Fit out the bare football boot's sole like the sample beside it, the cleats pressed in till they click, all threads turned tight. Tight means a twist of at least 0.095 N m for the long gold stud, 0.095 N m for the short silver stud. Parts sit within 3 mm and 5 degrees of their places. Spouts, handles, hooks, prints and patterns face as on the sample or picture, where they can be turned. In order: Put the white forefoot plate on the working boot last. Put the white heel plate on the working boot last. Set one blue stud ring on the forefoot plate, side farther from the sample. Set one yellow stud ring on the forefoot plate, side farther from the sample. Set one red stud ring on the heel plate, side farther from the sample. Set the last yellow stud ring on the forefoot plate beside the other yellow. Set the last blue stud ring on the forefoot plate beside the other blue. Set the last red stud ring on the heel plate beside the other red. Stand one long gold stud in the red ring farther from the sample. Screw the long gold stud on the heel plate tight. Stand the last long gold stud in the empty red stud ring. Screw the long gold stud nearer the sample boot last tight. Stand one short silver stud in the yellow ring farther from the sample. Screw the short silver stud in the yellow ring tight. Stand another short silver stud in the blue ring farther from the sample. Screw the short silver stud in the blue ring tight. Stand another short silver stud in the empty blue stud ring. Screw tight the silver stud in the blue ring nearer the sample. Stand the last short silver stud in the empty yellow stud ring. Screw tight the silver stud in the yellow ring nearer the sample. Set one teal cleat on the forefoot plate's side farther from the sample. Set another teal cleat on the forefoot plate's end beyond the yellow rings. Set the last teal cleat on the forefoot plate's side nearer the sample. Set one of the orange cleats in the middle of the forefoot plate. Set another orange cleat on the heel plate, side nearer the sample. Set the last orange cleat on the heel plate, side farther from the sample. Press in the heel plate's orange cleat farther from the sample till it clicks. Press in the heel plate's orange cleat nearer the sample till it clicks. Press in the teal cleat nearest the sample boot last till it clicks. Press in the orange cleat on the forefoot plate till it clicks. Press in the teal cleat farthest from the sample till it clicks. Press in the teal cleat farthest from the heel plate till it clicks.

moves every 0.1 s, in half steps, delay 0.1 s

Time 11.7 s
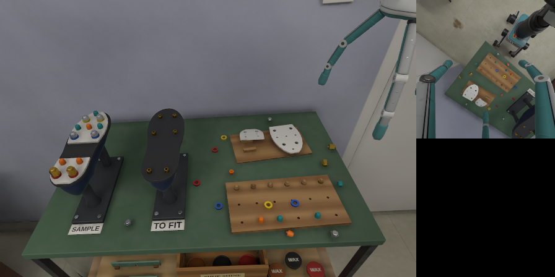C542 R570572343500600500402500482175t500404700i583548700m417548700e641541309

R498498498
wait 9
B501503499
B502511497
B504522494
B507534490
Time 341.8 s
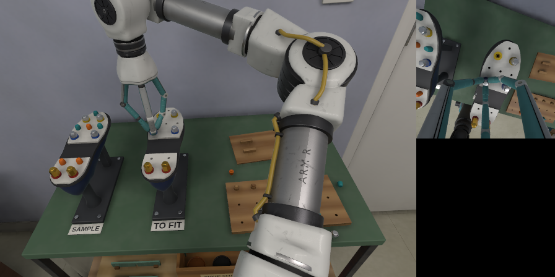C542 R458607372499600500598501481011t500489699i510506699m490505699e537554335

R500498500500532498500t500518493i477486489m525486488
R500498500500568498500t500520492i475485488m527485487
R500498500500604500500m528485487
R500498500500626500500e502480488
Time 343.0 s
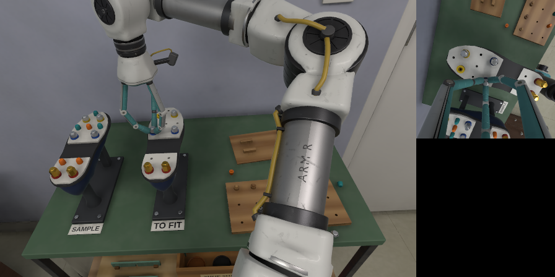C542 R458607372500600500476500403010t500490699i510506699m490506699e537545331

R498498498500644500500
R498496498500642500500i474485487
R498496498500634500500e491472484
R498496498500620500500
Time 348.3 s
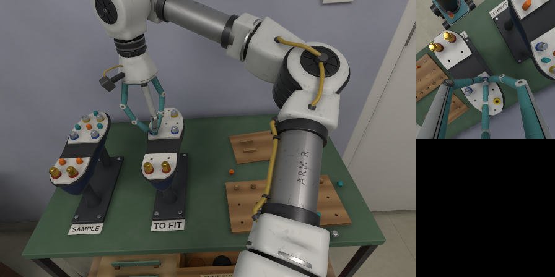C542 R458606372499600500454500589014t500486700i512507700m489506700e537558338

R496498498500556500500t500503499i498499499m502499499
R496498498500592500500t500512496i489494495m512494495e502488494
R496498498500620500500t500520492i480489490m522488489
R498498498500638500500t500525490i474485487m529484485
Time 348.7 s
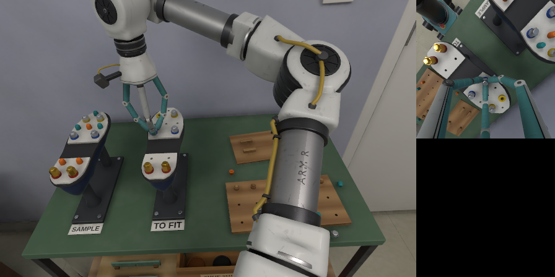C542 R458607372499600500485500599011t500487700i510506699m490505700e537558337

R496498498500646500500e502476488
R496496498500648500500t500523491
R496496500500650500500
R496496500500650500500t500522491i475484487e502476486
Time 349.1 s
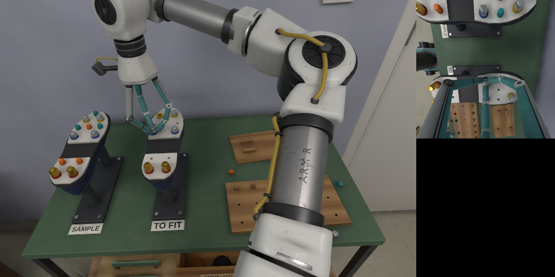C542 R458607372500600500559500580010t500489699i509506699m490506700e537553335

R496496500500650500500
R496496500500650500500
R496496500500650500500e498474486
R496496500500650500500
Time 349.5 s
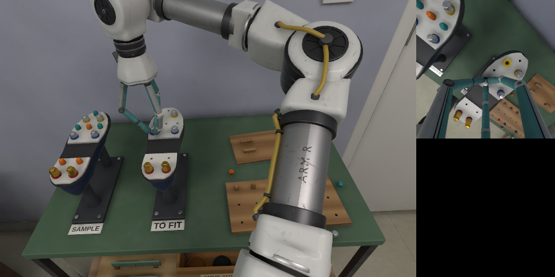C542 R458607372500600500599500511010t500489699i509506699m490506700e537549333

R498496500500650500500
R498496500500650500500e497472484
R498496500500650500500t500521492i475483487m528482485
R496496500502650498500e493466480
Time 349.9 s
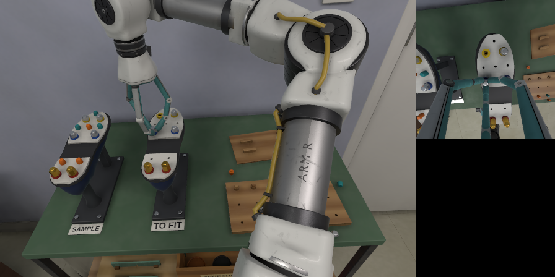C542 R458607372500600499576500435010t500489699i509507699m491506700e536545331

R496496500502650498500
R496496500500650498500e491464478
R498496500500650500500
R498496500500652500500
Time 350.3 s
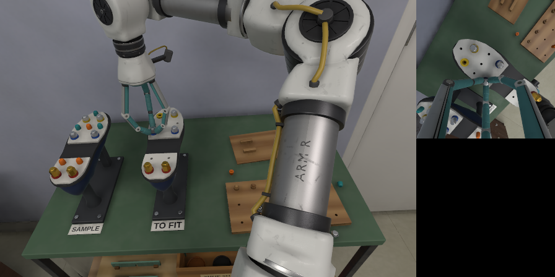C542 R458607372500600499504499400010t500489699i510506699m491506699e535539327

R498496500502652500500e494480486
R498496500500650500500e498488490
R498494500500650500500e502502500
R498494500500644500500
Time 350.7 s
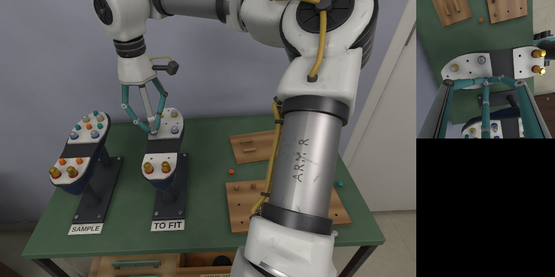C542 R458607372500600500429500430010t500489699i510506699m491506699e534534324

R498494498500636500500e500502502
R498494498500608498500i473484487m527481485e502506504
R496496498500568500500
Rt500518494i477487489m523483488
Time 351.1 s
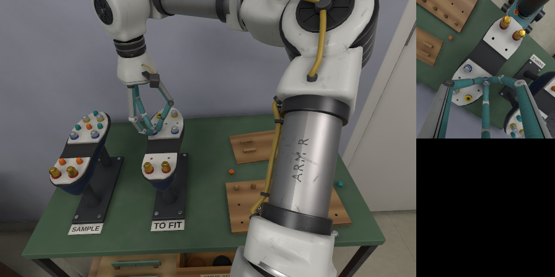C542 R458607372500600500400500492010t500489699i510506699m491506699e534534324

R498496498500512500500
Rt500520492i474485487m526483486
Rt500521492i475485488
hold
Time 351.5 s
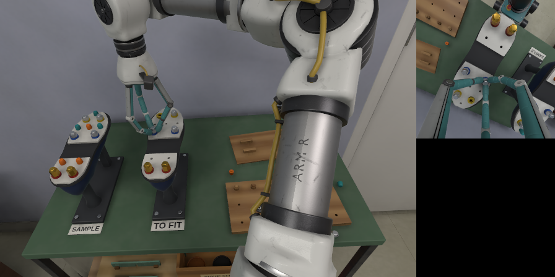C542 R458607372500600499400500501010t500488699i510506699m491505699e534535324

Rt500516494i481489491m520487490
R498496498500496500500t500505498i493496497m507495497
R498496498500494500500t500499500i501500500m499500500
R498496498500492500500t500499500i501500500m499500500
R498496498500490500500t500499500i501501500m499501500
R498496498500490500500t500498500i501501500m498501500
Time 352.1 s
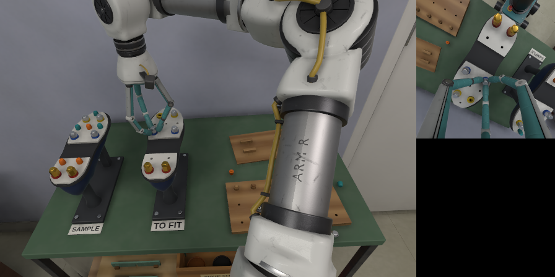C542 R458607372500600499400500498014t500486699i512507699m489506700e534535324

R498496498502484500500t500495500i504502500m495503500
R498498498502460500500t500496500
R498498498502426500500t500498500
R498498498500392500500
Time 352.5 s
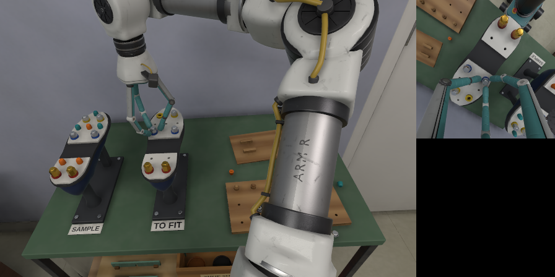C542 R458606372499600500401499485024t500481699i516509699m484509700e534535325

R498498498500370500500
R498498498500358498500e505536524
R498498498502354500500
R498498498502352500500
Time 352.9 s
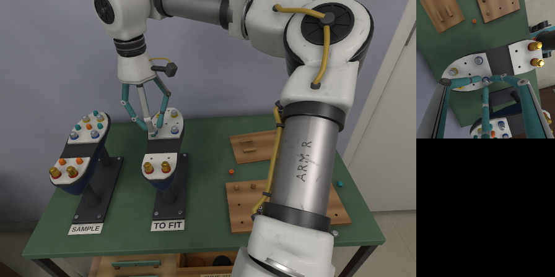C542 R458607372500600500434499425025t500481699i516509699m484509700e536540328

R498498498502352500500
R498498498500350500500e503534520
R498498498500350500500
R498498498500350500500
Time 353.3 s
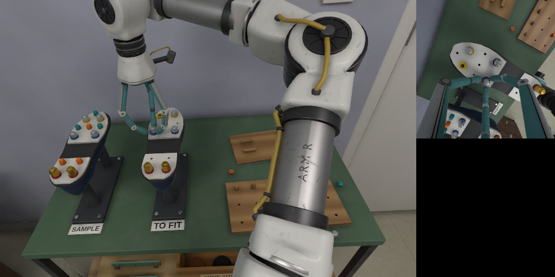C542 R458607372500600500509500400025t500481699i516509699m484509700e537546331

R498498498502350500500
R498498498502350500500e503530516
R498498498502350500500
R498496496502350500500
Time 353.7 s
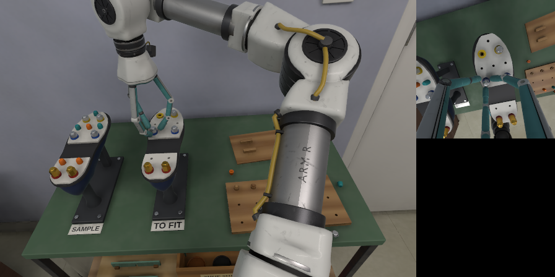C542 R458607372499600500579500439025t500481699i516509699m484509700e537550334

R498498498500350500500
R498498498500350500500e498526514
R498498498500352500500
R498498498502352500500
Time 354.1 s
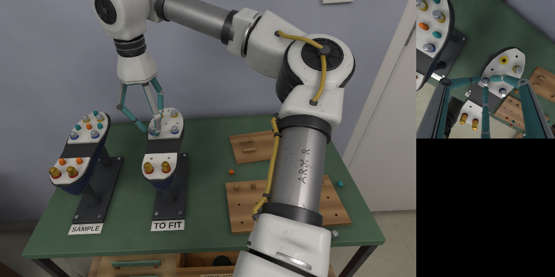C542 R458607372499600500599501517025t500481699i516509699m484509700e537555336

R498498496502350500500e502510504
R498498498500350500500e500504502
R498496498500350500500
R498496498500350500500e498502502
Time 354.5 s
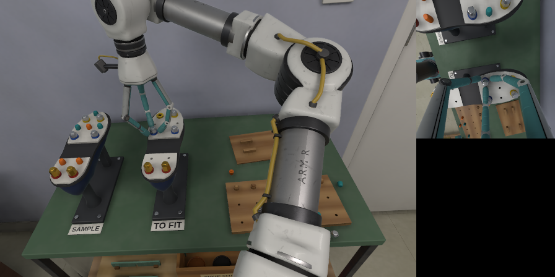C542 R458607372500600500555500583025t500481699i516509699m484509700e537556337

R498498498500352500500e500500500
R498498498502360500500
R498498496502374500500
R498500498500412500500
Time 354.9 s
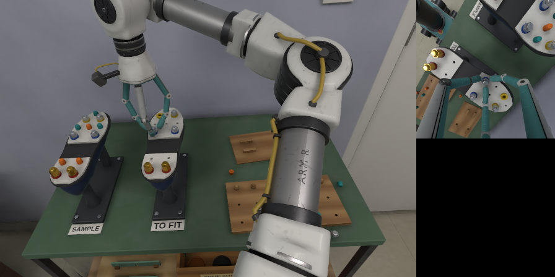C542 R458606372500600500479500598025t500481699i516509699m484509700e537556337

R498500500500450500500
R498496498
hold
hold
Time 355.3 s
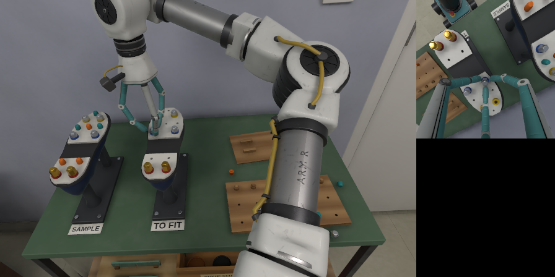C542 R458606372499600500451500587025t500481699i516509699m484509700e537558337

hold
R498498496500504500500t500505500i496498500m505497500
R498498496500506500500
R498498496500508500500t500505500i496498500m505497500
R498498498500514500500t500505500i496497500m505497500
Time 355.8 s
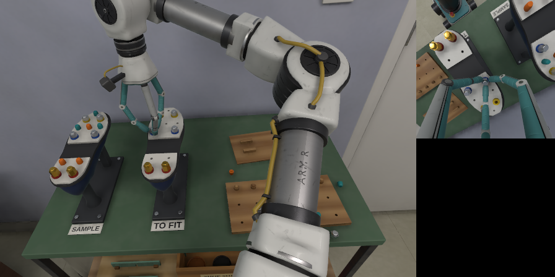C542 R458607372499600500452500588016t500486700i513507699m488507700e537558337

R496498498500542500500t500500499i496497500m501499500
R496498498500574500500t500502500i499500500m502499499e502488494
R496498498500608498500t500510497i490495496m512493495
R498498498500630498500t500517494i482490492m520488491
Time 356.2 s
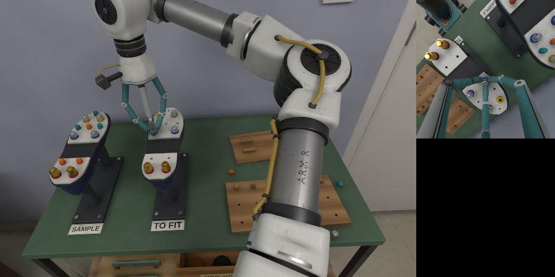C542 R458607372499600500475500597013t500486700i511506700m489506700e537557337

R498498498500644500500t500517493i481489491m522487490e502478490
R498498498500648500500t500518493i479487490m524486489
R498496498500650500500t500520492i477486489m526484487
R498496498500650500500t500522491i475485487m529483485e502476486
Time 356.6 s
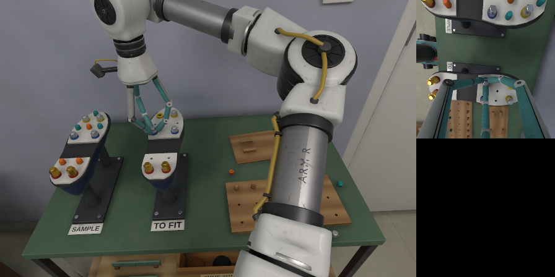C542 R458607372500600500550500587010t500489699i509506699m490506700e537553335

R498498498500652500500
R498496498500652500500
R498496498500650500500t500521492m528482486e497470484
R496496498500650500500
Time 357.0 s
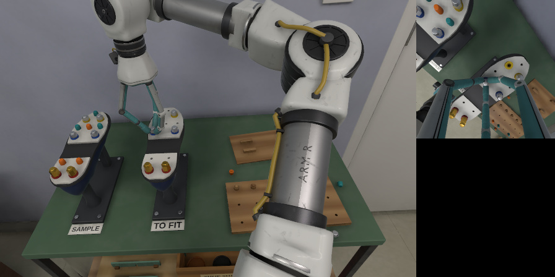C542 R458607372500600500598500522010t500489699i509506699m490506699e537549333

R496496498500650500500
R496496498500650500500
R498498498500650500500e493470484
R496498498500650500500
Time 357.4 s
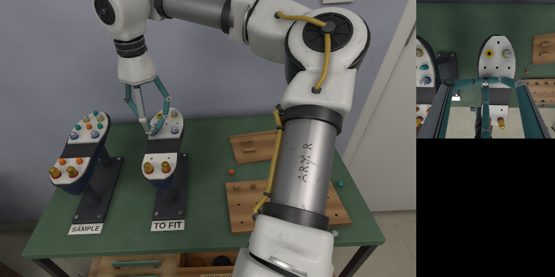C542 R458607372500600500588500452010t500489699i509506699m490506700e537544330

R496498498500652498500
R496498498500652498500e491468480
R496498498500652500500t500520492i473484487
R498496498500650500500
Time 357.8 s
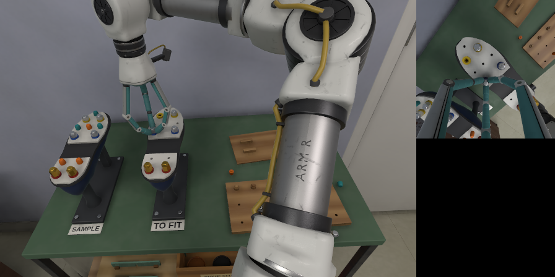C542 R458607372500600500514500401010t500489699i510506699m491507699e535538327

R498498498500650500500e496486490
R498498498500650500500
R496498498500650500500e496500502
R496498498500650500500e502508506
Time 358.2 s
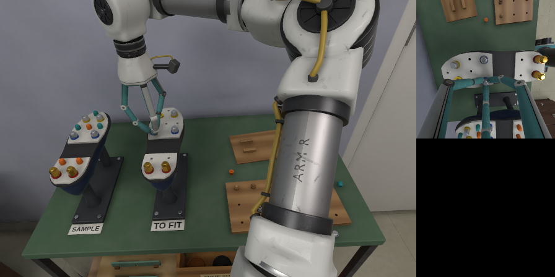C542 R458607372500600500437500423010t500489699i510506699m491506699e534534324

R496498498500642500500e502512510
R498498500500626500500
R498498498500588500500i473486487m526482486
hold
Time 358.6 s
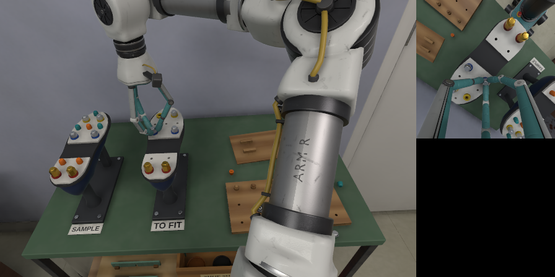C542 R458607372500600500401500487010t500488699i510505699m491506699e534534324

R498498498500520500500
Rt500514495i481491492m519486491
hold
Rt500515495
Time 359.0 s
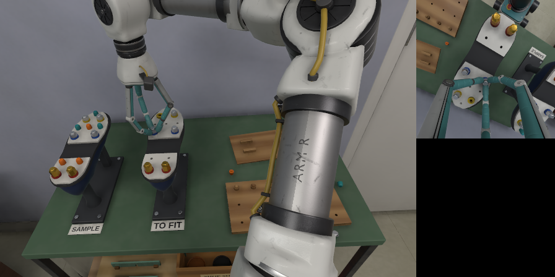C542 R458607372500600500400500502010t500488699i510506699m490505699e534533323

R498498500500498500500t500508498i490495496m510493496
R498498498500494500500t500501500i500499500m501500500
R498498498500492500500t500499500i501500500m499501500
R498498498500492500500t500499500i501501500m499501500
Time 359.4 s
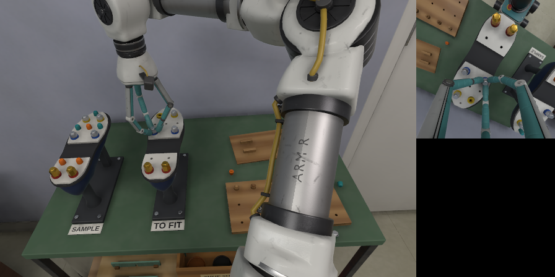C542 R458607372500600500400500500013t500487699i511506699m489506700e534533323

R498498498500492500500t500498500i501501500m499501500
R498498498500490500500i502501500m498501500
R498498498500472500500t500496500i504502500m495503500
R498498498500444500500t500497500
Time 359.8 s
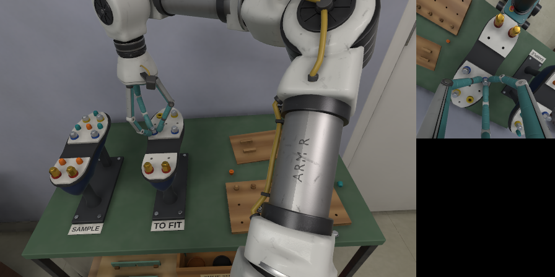C542 R458607372499600500400499495018t500484700i513508699m487508700e534534324

R498498498500408500500
R498498498500380500500
R498498498502364498500e507536524
R498498498502356500500
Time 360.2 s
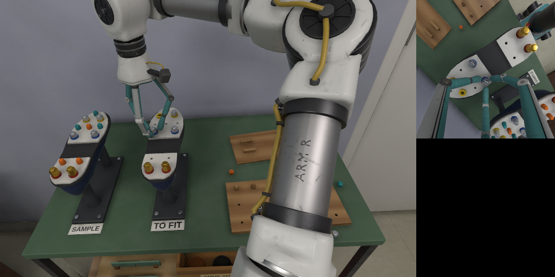C542 R458607372499600499414499448025t500482700i516509699m483510700e535537326

R498498498502352500500e505534522
R498498498500350500500
R498498498500350500500
R498498498500350500500
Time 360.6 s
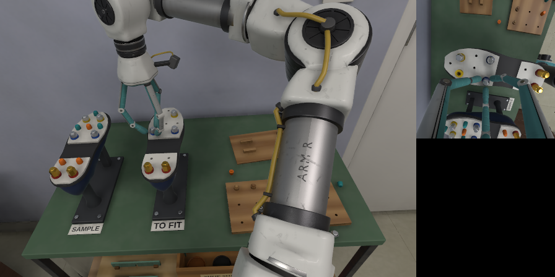C542 R458607372499600500478500402025t500482700i516509699m483510700e536543329

R498498498502350500500e503532518
R498498498502350500500
R498496496502350500500
R498498498502350500500
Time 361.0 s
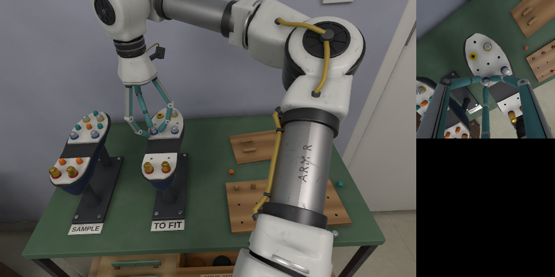C542 R458607372500600500557500418025t500482700i516509699m483510700e537548332

R498498498500352500500e502530514
R498498498500352500500
R498496498500350500500
R498498498502350500500
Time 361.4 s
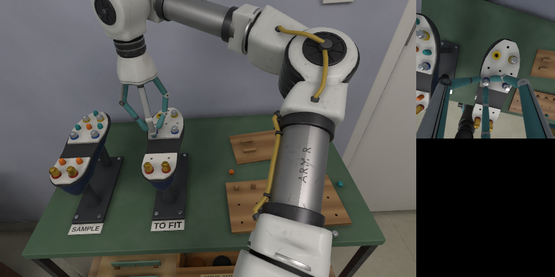C542 R458607372500600500599500485025t500482700i516509699m483510700e537552334

R498498498502350500500
R498498498502350500500e502528512
R498498498500350500500e502516506
R498498498500350500500e500504502
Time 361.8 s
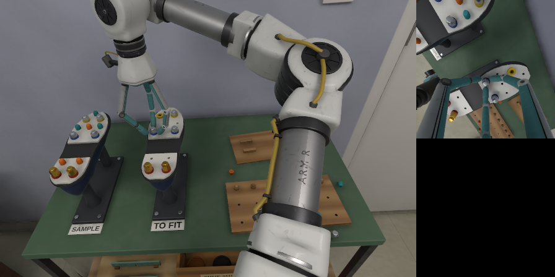C542 R458607372499600500578500563025t500482700i516509699m483510700e537557337

R498498498500350500500
R498496498502350500500e498506504
R498498498502356500500e498496500
R498498498500364500500
